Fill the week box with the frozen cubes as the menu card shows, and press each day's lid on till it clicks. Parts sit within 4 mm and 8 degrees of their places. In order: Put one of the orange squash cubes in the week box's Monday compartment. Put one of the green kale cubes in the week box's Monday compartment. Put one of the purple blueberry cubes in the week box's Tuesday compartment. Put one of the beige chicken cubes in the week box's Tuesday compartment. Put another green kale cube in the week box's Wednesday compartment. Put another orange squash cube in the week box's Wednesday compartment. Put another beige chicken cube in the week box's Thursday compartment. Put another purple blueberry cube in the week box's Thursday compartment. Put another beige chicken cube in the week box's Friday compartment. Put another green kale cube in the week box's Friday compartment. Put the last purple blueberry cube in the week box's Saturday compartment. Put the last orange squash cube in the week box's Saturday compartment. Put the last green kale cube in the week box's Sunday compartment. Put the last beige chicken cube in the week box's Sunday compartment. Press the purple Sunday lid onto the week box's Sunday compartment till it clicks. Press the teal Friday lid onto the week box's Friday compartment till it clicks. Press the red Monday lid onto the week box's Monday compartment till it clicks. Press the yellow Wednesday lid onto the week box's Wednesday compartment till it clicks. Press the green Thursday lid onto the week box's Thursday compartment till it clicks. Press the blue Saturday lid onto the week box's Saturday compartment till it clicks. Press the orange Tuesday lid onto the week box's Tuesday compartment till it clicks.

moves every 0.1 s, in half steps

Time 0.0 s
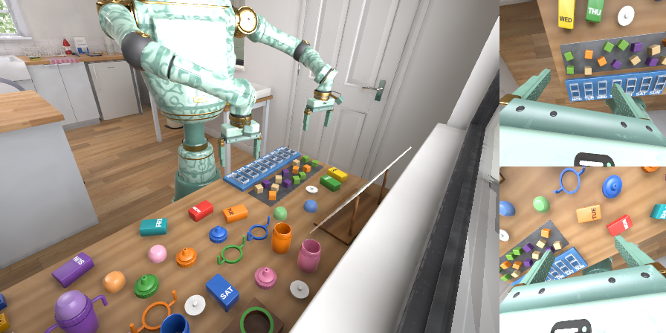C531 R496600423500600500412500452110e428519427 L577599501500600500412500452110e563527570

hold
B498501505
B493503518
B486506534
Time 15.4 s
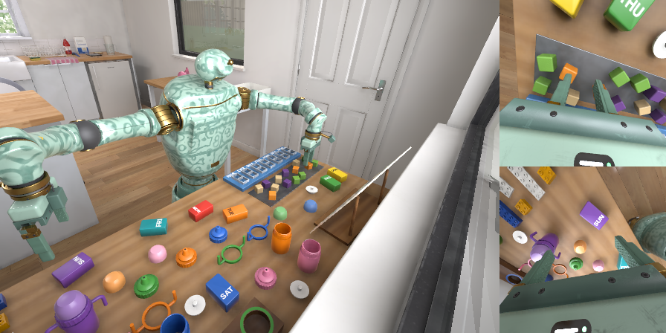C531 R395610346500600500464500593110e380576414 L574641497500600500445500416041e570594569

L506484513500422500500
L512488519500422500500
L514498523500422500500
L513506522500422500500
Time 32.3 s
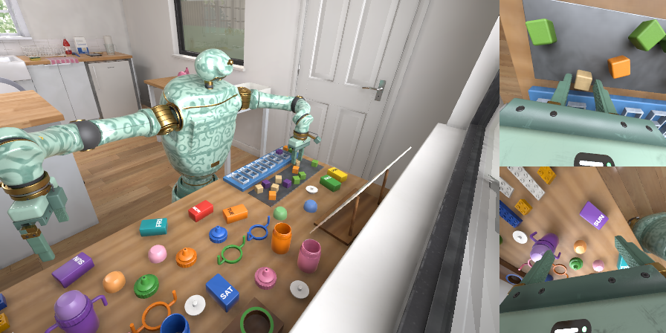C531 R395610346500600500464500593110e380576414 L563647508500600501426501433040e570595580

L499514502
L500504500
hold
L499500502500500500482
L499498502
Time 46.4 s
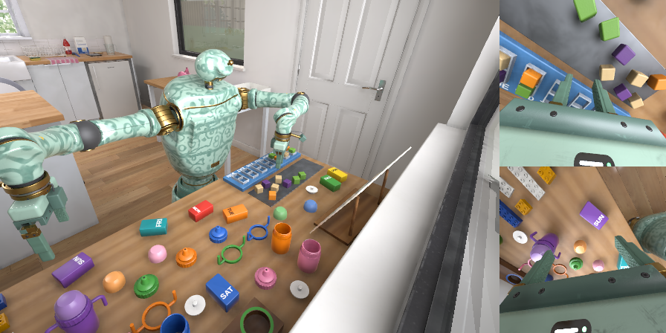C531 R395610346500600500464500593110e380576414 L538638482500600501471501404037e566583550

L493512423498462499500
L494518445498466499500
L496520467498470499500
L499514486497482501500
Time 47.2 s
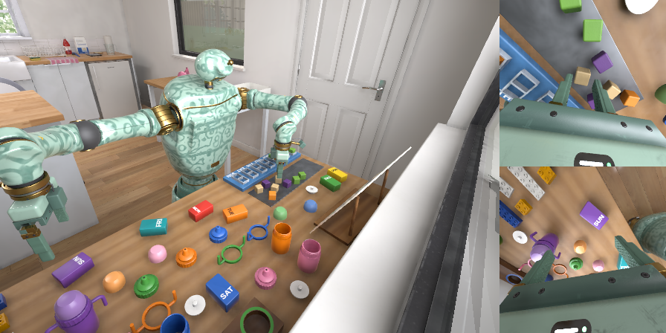C531 R395610346500600500464500593110e380576414 L537642471500600500495500400037e561584539

L501512503
L501524503500502500500
L501528503
L499526502
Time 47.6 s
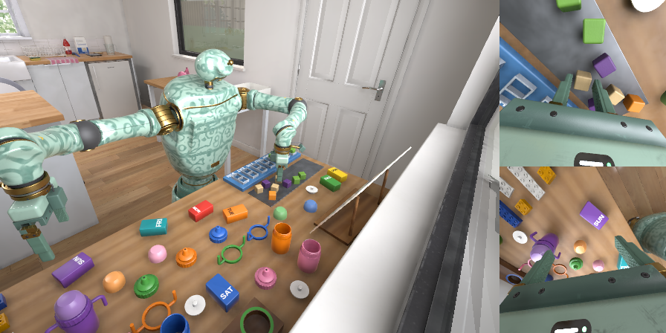C531 R395610346500600500464500593110e380576414 L538647471500600501494501400037e562587539

L499516502
hold
hold
L499498502500500500485
hold
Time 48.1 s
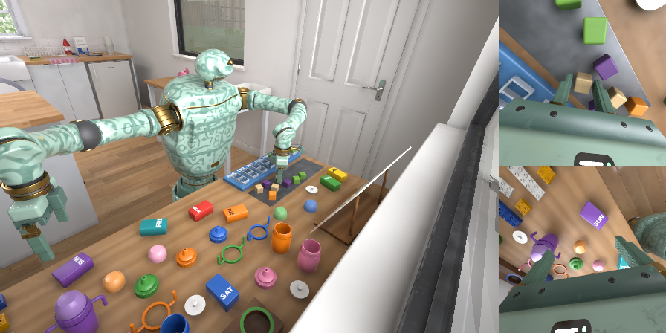C531 R395610346500600500464500593110e380576414 L537648471500600501494501400035e562588539

hold
hold
L500496500
L500478500500500500493
L498458503500502500504
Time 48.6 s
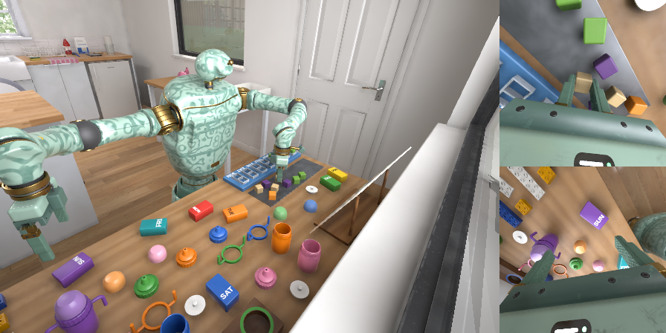C531 R395610346500600500464500593110e380576414 L538647471500600501494501400027e562587539

L493446515500508500500
L490444529500516500500
L482456545500526500500
L477474558500532500500e517494538
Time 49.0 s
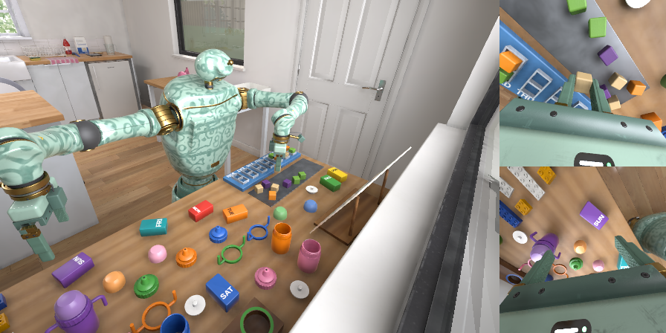C531 R395610346500600500464500593110e380576414 L535636477501600500483500402027e563580544

L472488565502532501500
L474496566502534501500
L471498567502534501500
L471500567502534501500
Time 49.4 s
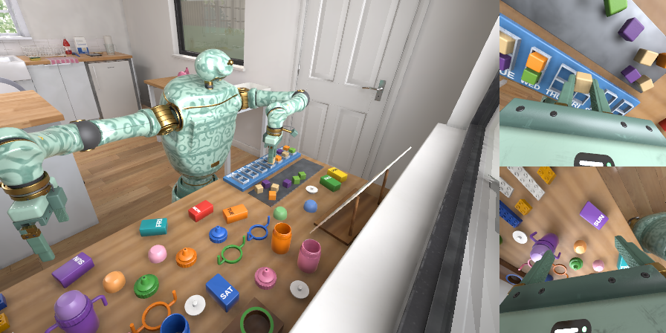C531 R395610346500600500464500593110e380576414 L529634490500600500459500409027e567581553

L472500565500534500500
L475502560500534500500e510510534
L481506547503530499500e509516524
L489510530503524499500
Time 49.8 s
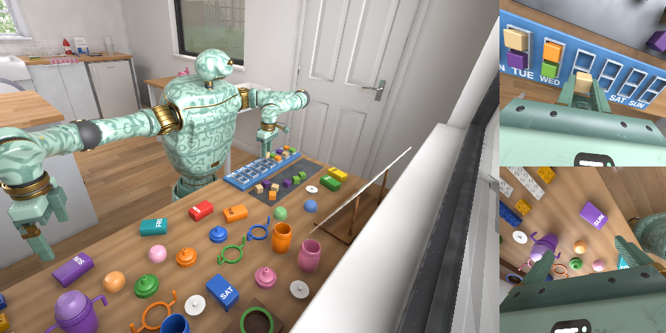C531 R395610347500600500464500593110e380576414 L524635503501600500438500422027e569583560

L494506513502514501500
L497502505
hold
hold
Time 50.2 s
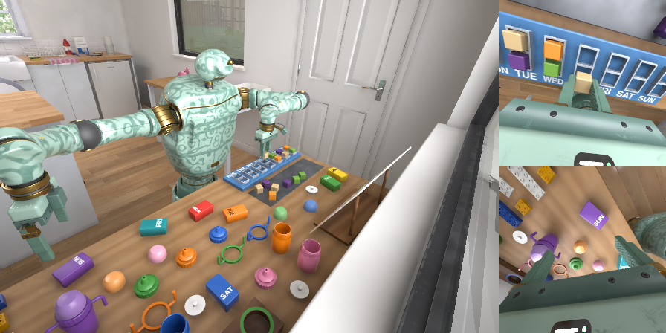C531 R395610346500600500464500593110e380576414 L523636504500600500433500426027e569584560

L500516500
L500534500
L499538502498502499500
L499534502498502499510
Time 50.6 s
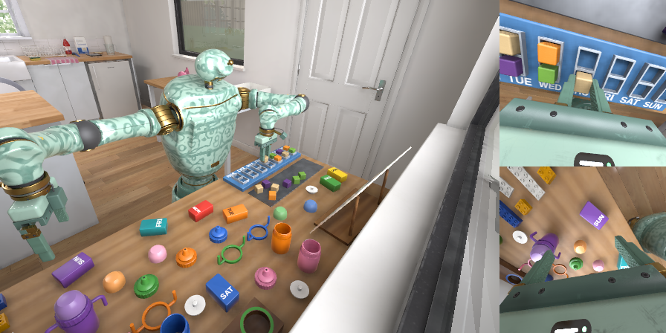C531 R395610346500600500464500593110e380576414 L523643504501600500433500426027e569588560

L499520502500500500500
hold
hold
L500496500
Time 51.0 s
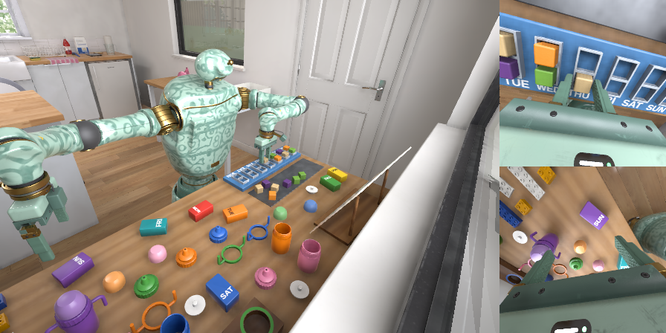C531 R395610346500600500464500593110e380576414 L523644504500600500433501426037e569590560

L501478498
L503462490
L517464464
L536480433e492498467
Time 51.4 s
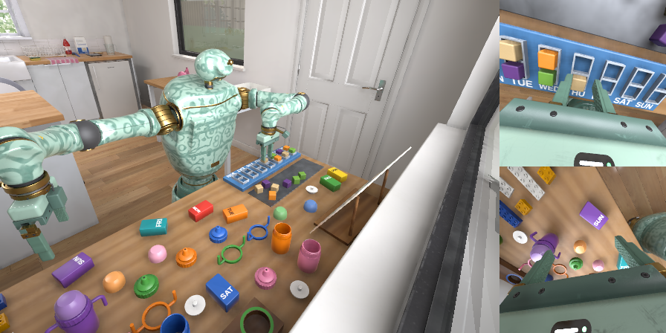C531 R395610347500600500464500593110e380576414 L526638499501600500433501426037e569585559

L545492417e490512459
L546498416500502500500e485514451
L547498414e482512449
L547500414
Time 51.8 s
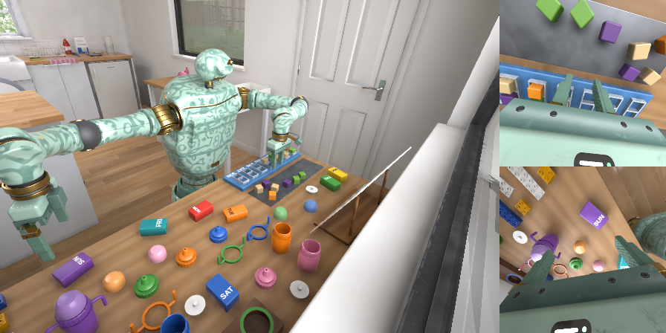C531 R395610346500600500464500593110e380576414 L537637480500600501432501427037e566588548

L547506414
L543510416498502499500
L534518436
L522524460
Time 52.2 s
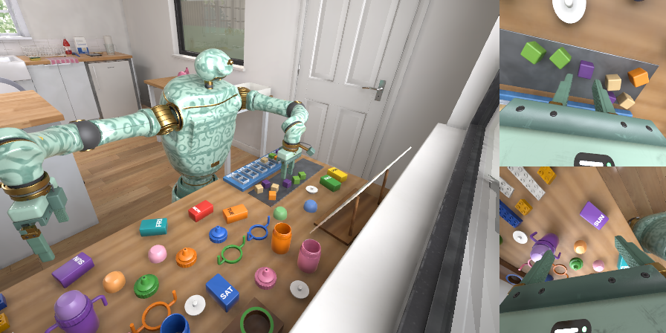C531 R395610346500600500464500593110e380576414 L545641465500600501432501427037e560590536

L511516481
L503506495
hold
hold
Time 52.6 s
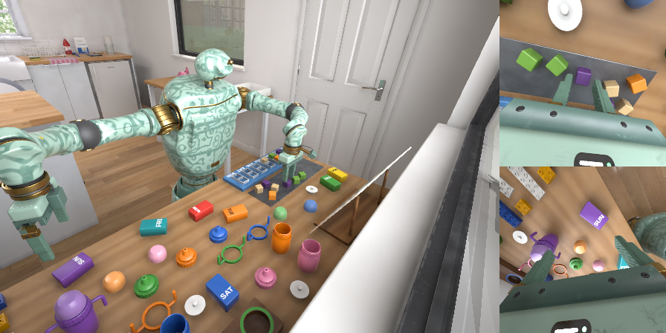C531 R395610346500600500464500593110e380576414 L546642464500600501431501427037e559592535

L500512500
L500526500
L499530502
L499524502498502499500
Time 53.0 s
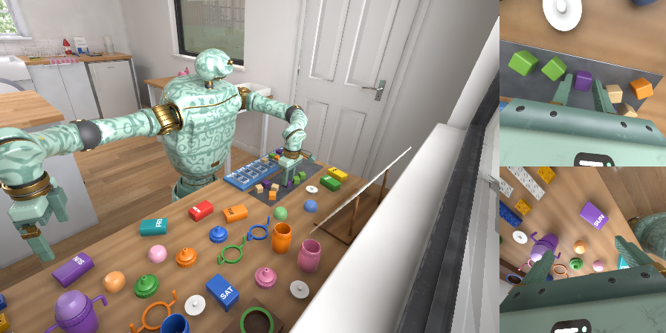C531 R395610346500600500464500593110e380576414 L546647463500600501431501427037e559595535

L499514502
L499504502500500500500
hold
L500498500500500500485
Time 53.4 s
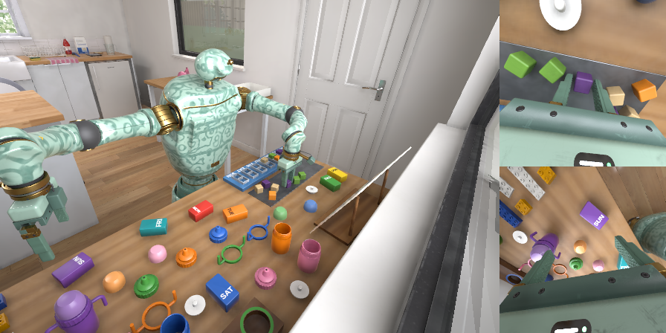C531 R395610346500600500464500593110e380576414 L546649464500600500431501428034e559596535

hold
hold
hold
L499494502500500500493
L499474502500500500504
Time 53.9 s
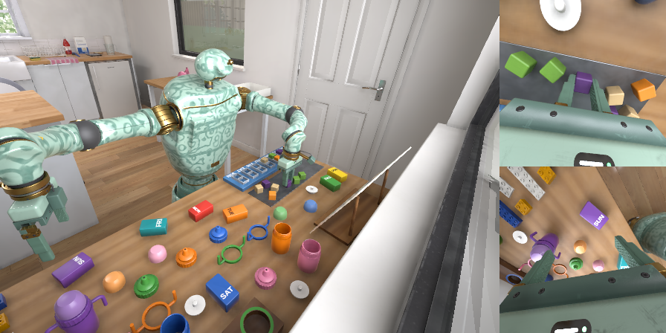C531 R395610346500600500464500593110e380576414 L546648464500600500431501428027e559596535

L499450506e505474503
L486438531
L473442561500498500500
L463460585
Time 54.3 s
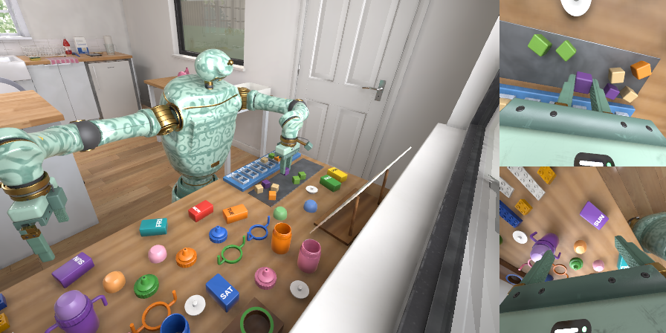C531 R395610346500600500464500593110e380576414 L542636472501600499432500427027e562589540

L457482598502498501500
L455496601e527488568
L456500600503498502500e521494562
L464506583
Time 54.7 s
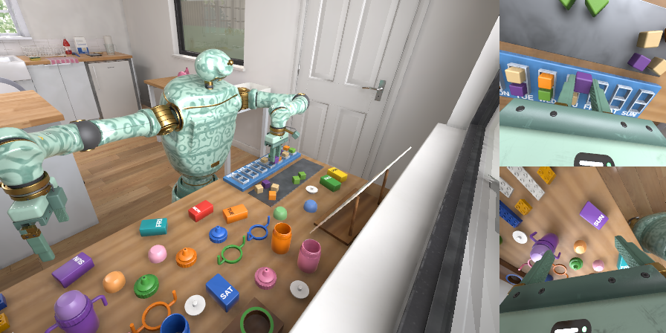C531 R395610346500600500464500593110e380576414 L533635492501600499433500426027e568585554

L472510562502498501500
L485506533
L493502512
hold
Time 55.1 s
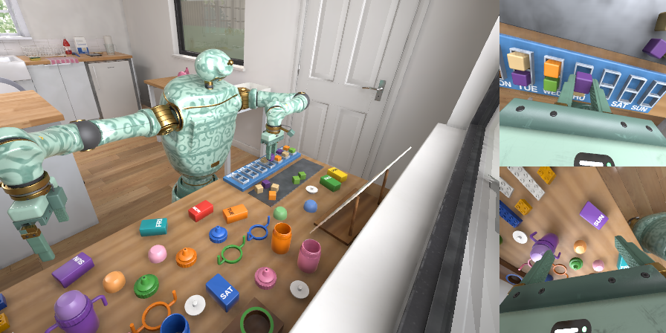C531 R395610346500600500464500593110e380576414 L530636498500600500433500426027e569585559

hold
L500518500
L500536500
L500540500
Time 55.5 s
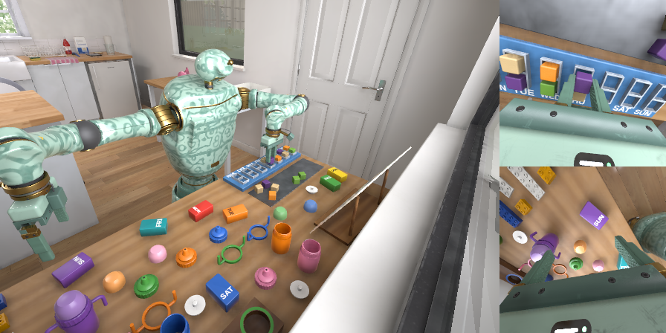C531 R395610346500600500464500593110e380576414 L530641498500600500433500426027e569588559

L499534502500500500513
L499518502
L499506502
hold
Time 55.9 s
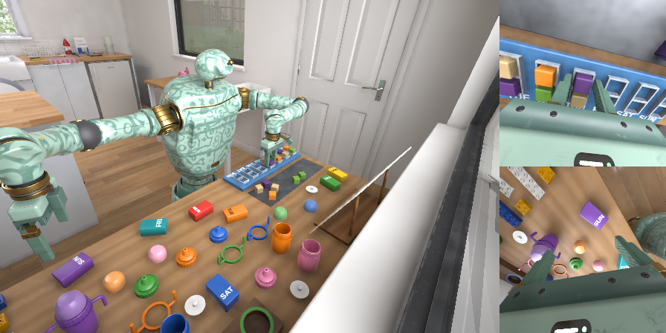C531 R395610346500600500464500593110e380576414 L530645498500600500433501426040e569591559

L500494500
L501474494
L501456479500498500500
L501466444500490500500e487480452
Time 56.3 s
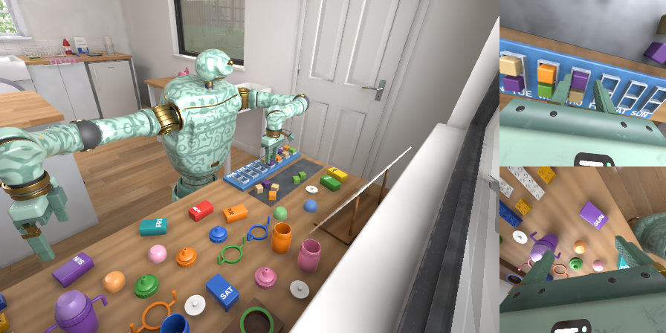C531 R395610347500600500464500593110e380576414 L530639495500600500434501425040e569587558

L502484408500482500500e475494424
L502496389500480500500e467498412
L504498385498480499500e459500412
L503502387498478499500
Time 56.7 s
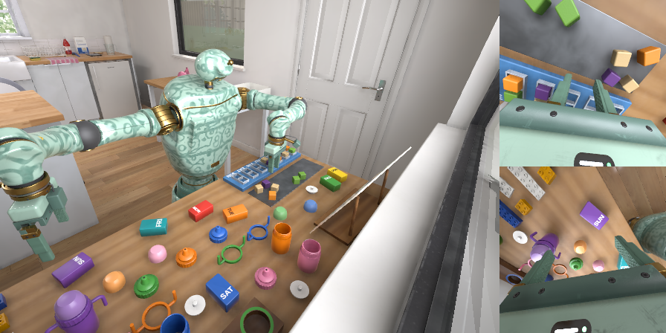C531 R395610346500600500464500593110e380576414 L531638471500600501446501416040e562586540

L502506392498478499500
L503518413498480499500
L502526438498484499500
L502518469496490500500
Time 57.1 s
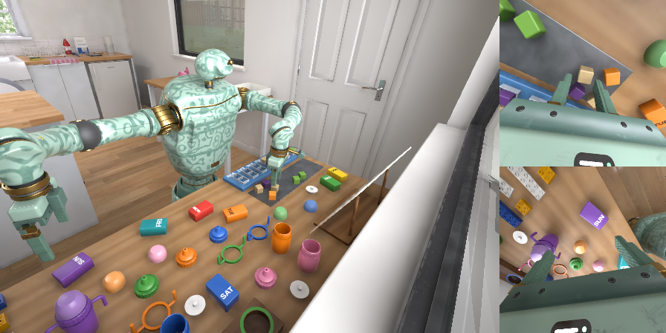C531 R395610346500600500464500593110e380576414 L532642455500600502458501409040e552588525

L501506491
hold
L499500502500500500500
hold
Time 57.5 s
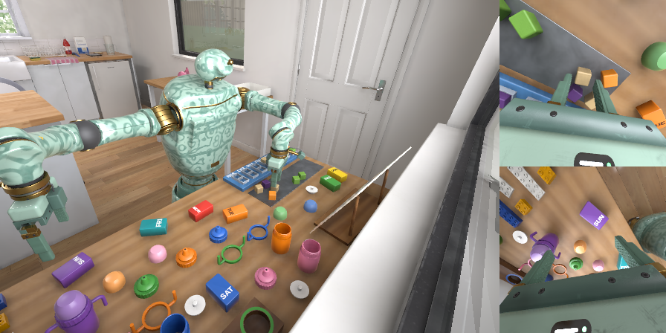C531 R395610346500600500464500593110e380576414 L532642454500600500459500409040e551589524

hold
L500512500
L500526500500502500500
L500530500
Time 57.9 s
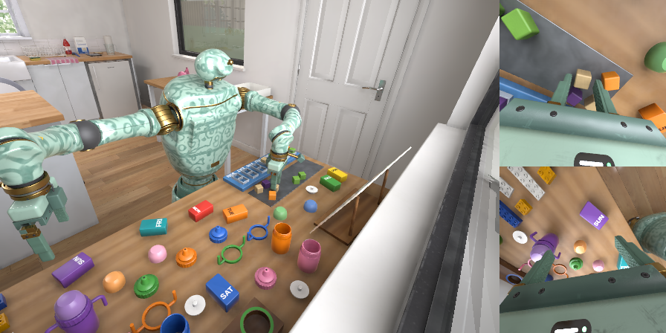C531 R395610346500600500464500593110e380576414 L532646454500600501458500409040e551591524

L499526502
L499514502
hold
hold
L500500500500500500482
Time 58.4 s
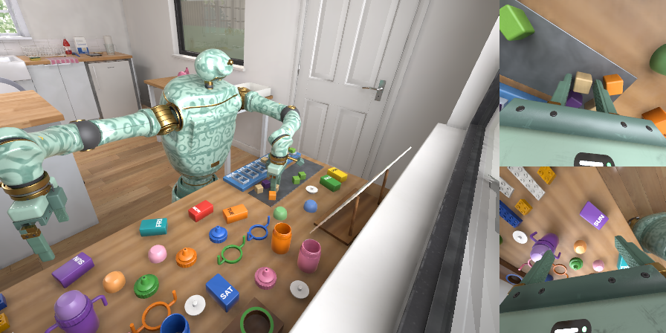C531 R395610346500600500464500593110e380576414 L532649454500600501458501409040e551593524

hold
L499498502
hold
L499494502
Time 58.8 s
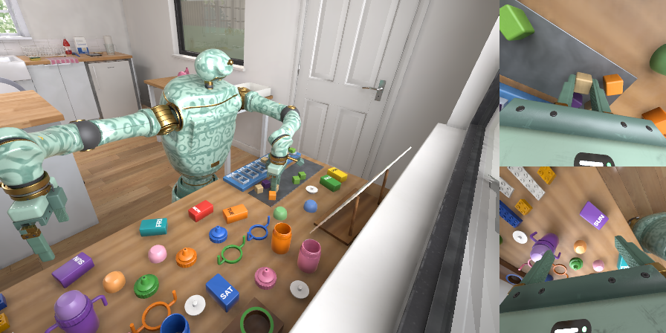C531 R395610346500600500464500593110e380576414 L532649454500600501458501409027e551593524

L500478500498500499493
L500458504498502499504
L490442524500504500500
L478438545502510501500
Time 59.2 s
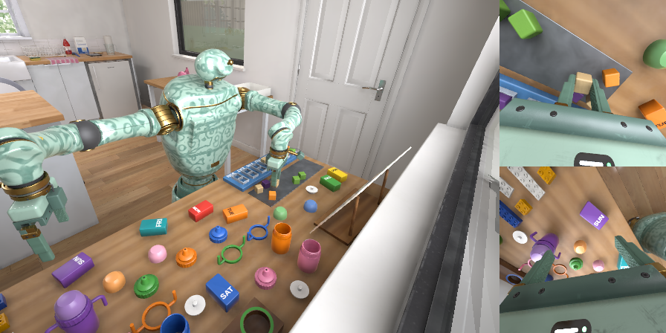C531 R395610346500600500464500593110e380576414 L531641456501600500457500410027e553588526

L467456566502514501500e528472538
L459478583502516501500e533486546
L457492591502518501500e532492547
L457496591502518501500e527492544
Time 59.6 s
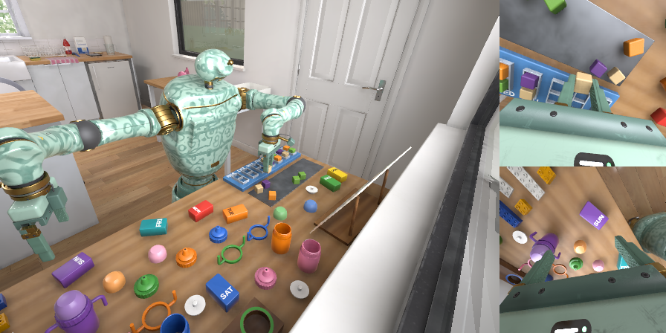C531 R395610346500600500464500593110e380576414 L524635470501600500448500415027e559583535

L457498591502518501500e522492541
L456500588502518501500e519494537
L464506572502516501500e514500527
L474508550502514501500e509504517
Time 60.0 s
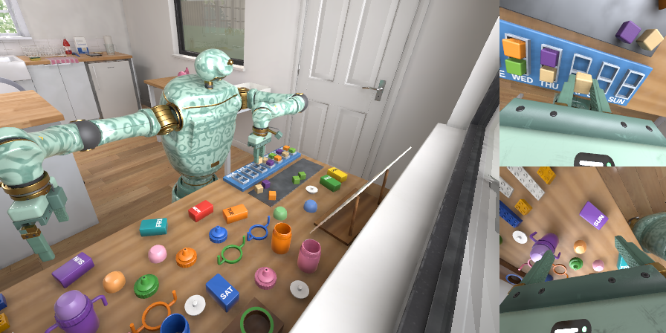C531 R395610347500600500464500593110e380576414 L515635488500600499437500422027e563582543

L486506527
L494502510
L498500503500502500500
hold
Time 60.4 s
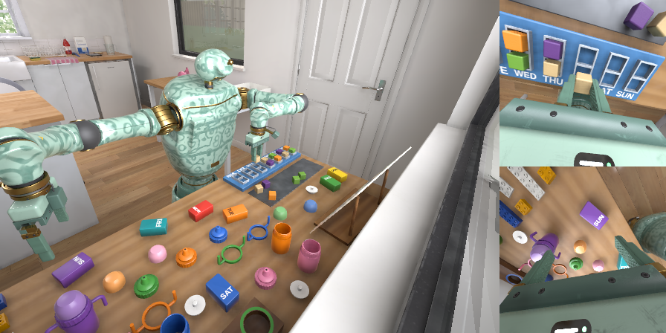C531 R395610346500600500464500593110e380576414 L513636493500600500433500426027e564583544

L500502500
L500518500
L502534501
L502538501
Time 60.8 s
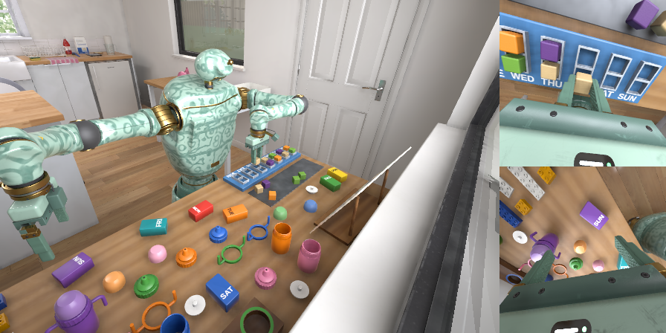C531 R395610346500600500464500593110e380576414 L513640493500600500433500426027e564586544

L499534502500500500513
L499520502
hold
hold
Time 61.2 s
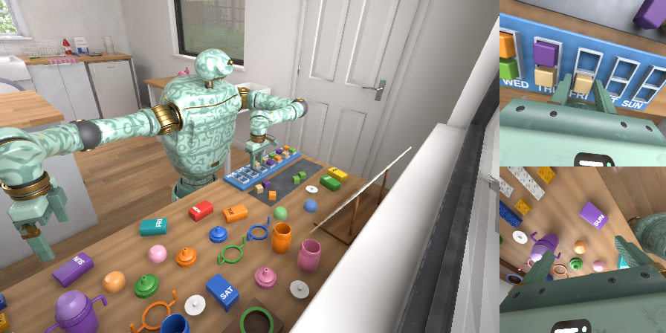C531 R395610346500600500464500593110e380576414 L513645493500600500433500426040e564589544

L500496500
L500478500
L507460500500498500500e501474503
L529464494500488500500e507478516
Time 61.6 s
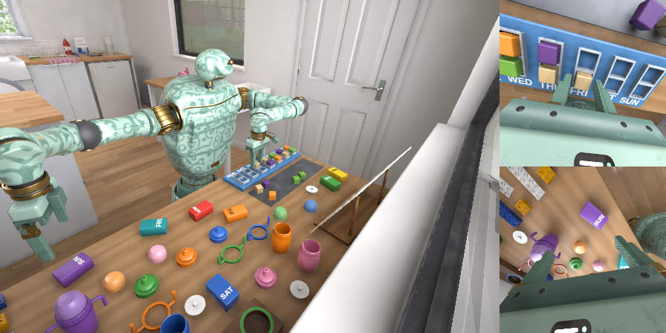C531 R395610346500600500464500593110e380576414 L514640493500600500433500426040e564586545

L552480487500476500500e509488524
L566492484500468500500e510494527
L567498482500464500500e509496524
L566500484501464498500e507498519
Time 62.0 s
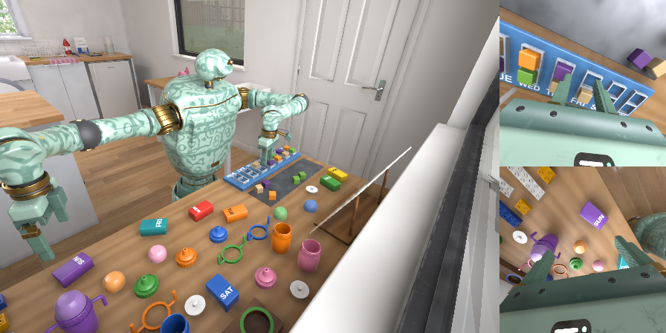C531 R395610346500600500464500593110e380576414 L526638490500600500451500413040e566584550

L566498484501464498500
L566498484498462499500
L566498484498462499500
L566500484500464500500
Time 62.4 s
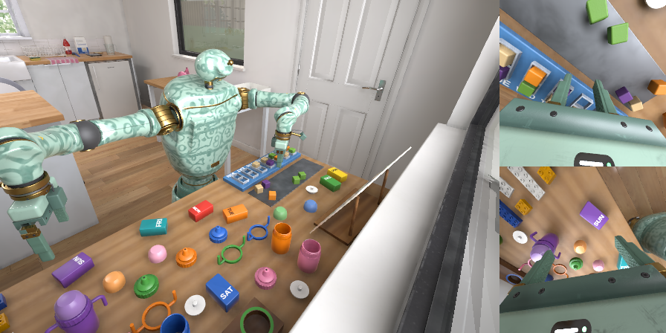C531 R395610346500600500464500593110e380576414 L541638486500600500477500403040e567584554

L566500484500464500500
L566500484498464499500
L566502484498464499500
L563506484499462497500
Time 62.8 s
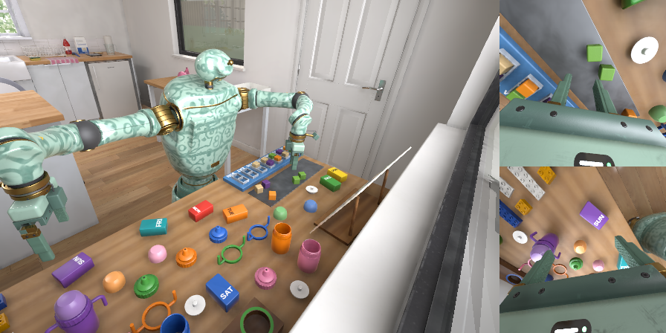C531 R395610346500600500464500593110e380576414 L556638482499600500505500400040e567583554

L558512486501464498500
L541516490500470500500
L522518495498478499500
L508510498498488499500
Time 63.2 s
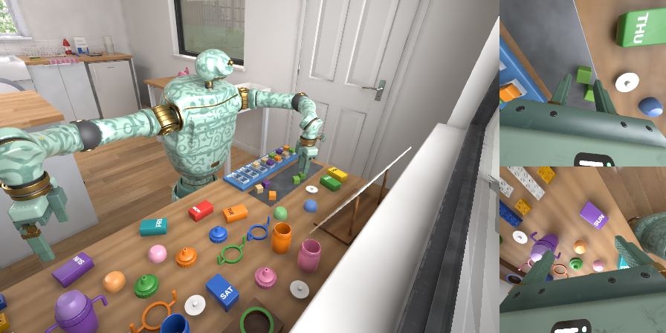C531 R395610346500600500464500593110e380576414 L565641480499600501526501403040e567584553

hold
hold
hold
L499514502
